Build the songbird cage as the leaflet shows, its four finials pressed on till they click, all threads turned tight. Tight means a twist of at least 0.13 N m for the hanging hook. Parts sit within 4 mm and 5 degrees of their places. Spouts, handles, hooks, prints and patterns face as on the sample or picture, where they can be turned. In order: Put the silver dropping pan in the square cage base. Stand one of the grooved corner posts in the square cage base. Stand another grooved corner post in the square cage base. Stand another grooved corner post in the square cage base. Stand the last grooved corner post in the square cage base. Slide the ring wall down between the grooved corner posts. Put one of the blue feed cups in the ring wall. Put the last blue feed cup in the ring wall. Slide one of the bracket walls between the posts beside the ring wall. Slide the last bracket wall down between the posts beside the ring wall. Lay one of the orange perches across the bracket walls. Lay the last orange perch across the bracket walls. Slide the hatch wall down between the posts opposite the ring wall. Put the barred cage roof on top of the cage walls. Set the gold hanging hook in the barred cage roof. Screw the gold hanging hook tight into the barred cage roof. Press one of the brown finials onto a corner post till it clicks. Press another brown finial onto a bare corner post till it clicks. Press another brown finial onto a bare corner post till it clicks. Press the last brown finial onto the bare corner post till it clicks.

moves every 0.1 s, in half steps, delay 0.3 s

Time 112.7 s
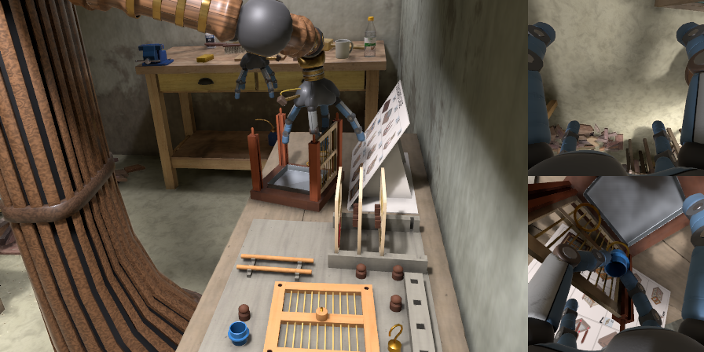C527 R535629565511599495537500593026t500477678i616500677m500523678r385500677e497534471 L482645767500600500562500421195t500610679i610500679m500390679r390500679e467557664

R498506498502500500500
R497510496504500501500
R499510496
R497508496502500500500
R498508498502500500500
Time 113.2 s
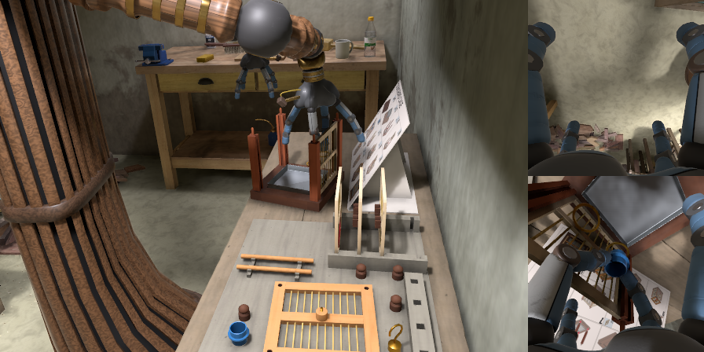C527 R535631565510599497537499593026t500477678i616500677m500523678r385500677e496535470 L482645767500600500562500421195t500610679i610500679m500390679r390500679e467557664

R498510498
R498510498
R498508498
R498508498
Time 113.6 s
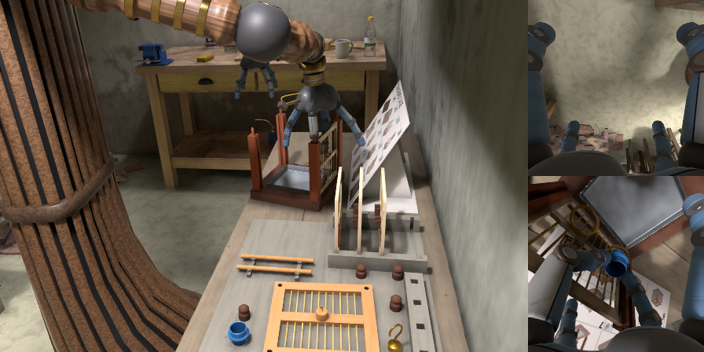C527 R535633565510599498537498593026t500477678i616500677m500523678r385500677e496537470 L482645767500600500562500421195t500610679i610500679m500390679r390500679e467557664

R498508498
R498508498
R498508498
R495510497
